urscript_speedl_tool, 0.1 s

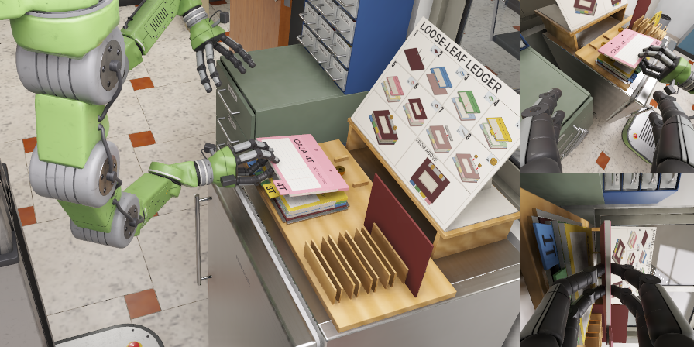R 69 922 1130, 93 3 37, 2 -100 2, 1, tips 19 -8 145, 18 9 146, -18 9 146, -18 -9 146. L -34 843 1360, 55 69 -47, -54 -12 -83, 126, tips 18 74 147, 18 -74 147, -18 -74 147, -18 74 147. Base. Camera 1015, 3 65 76, 100 -5 0

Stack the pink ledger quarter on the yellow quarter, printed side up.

speedl(in_tool([-0.002, -0.022, -0.003, 0.09, 0.00, -0.02]), a=5) # right
rq_move(254) # right
set_thumb([0.000, 0.000, 0.000]) # right
set_index([0.000, 0.000, 0.000]) # right
set_middle([0.000, 0.000, 0.000]) # right
set_ring([0.000, 0.000, 0.000]) # right
speedl(in_tool([0.000, 0.000, 0.000, 0.00, 0.00, 0.00]), a=5) # left
rq_move(0) # left
set_thumb([0.000, 0.000, 0.000]) # left
set_index([0.000, 0.000, 0.000]) # left
set_middle([0.000, 0.000, 0.000]) # left
set_ring([0.000, 0.000, 0.000]) # left
set_base([0.000, 0.000, 0.00])
